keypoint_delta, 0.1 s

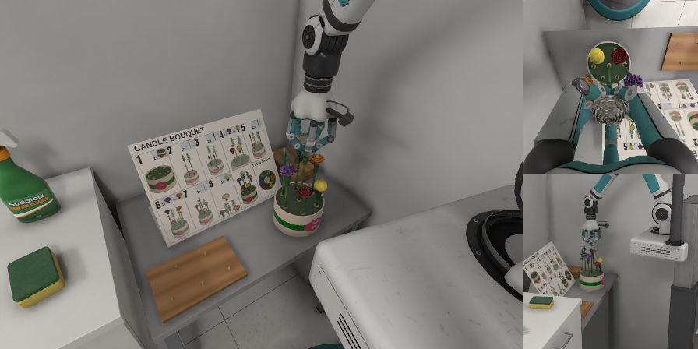R 124 349 555, 0 100 0, -92 0 39, 14, tips 0 -15 143, 8 -2 144, 8 11 142, -10 14 144, -14 -5 144. Camera 628, 1 62 78, 100 -2 0

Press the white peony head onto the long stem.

R501505500486501505512501494t500502498i485506490m496495496r507488492l512506492
